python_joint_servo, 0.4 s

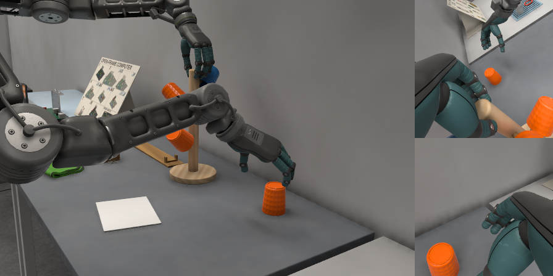R joints 14 35 -10 90 12 -57 79, 635 -419 933, 41 29 -86, 58 -81 0, 81, tips 15 -1 125, 21 95 126, 4 95 125, -13 96 121. L joints 82 -5 -67 29 97 -73 -59, 666 -70 1107, 0 -1 -100, -6 100 -1, 22, tips 15 -29 124, 21 -67 125, 4 -65 124, -12 -62 122. Torso joints 453. Base. Camera 7 -1094 1262, 55 79 -27, 82 -56 2
right.servo_j([0.239, 0.613, -0.177, 1.567, 0.212, -1.002, 1.374])
right.gripper.move(0.081)
right.move_thumb(0.015, -0.001, 0.125)
right.move_index(0.021, 0.095, 0.126)
right.move_middle(0.004, 0.095, 0.125)
right.move_ring(-0.013, 0.096, 0.121)
left.servo_j([1.426, -0.079, -1.175, 0.508, 1.696, -1.275, -1.035])
left.gripper.move(0.022)
left.move_thumb(0.015, -0.029, 0.124)
left.move_index(0.021, -0.067, 0.125)
left.move_middle(0.004, -0.065, 0.124)
left.move_ring(-0.012, -0.062, 0.122)
torso.move(0.453)
base.move(0.000, 0.000, 0.000)

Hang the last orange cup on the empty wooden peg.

right.servo_j([0.408, 0.485, -0.259, 1.329, 0.116, -0.938, 1.376])
right.gripper.move(0.082)
right.move_middle(0.004, 0.095, 0.126)
left.servo_j([1.427, -0.078, -1.175, 0.509, 1.695, -1.276, -1.033])
left.gripper.move(0.030)
left.move_thumb(0.015, -0.024, 0.124)
left.move_index(0.022, -0.071, 0.125)
left.move_middle(0.004, -0.071, 0.125)
left.move_ring(-0.012, -0.067, 0.122)
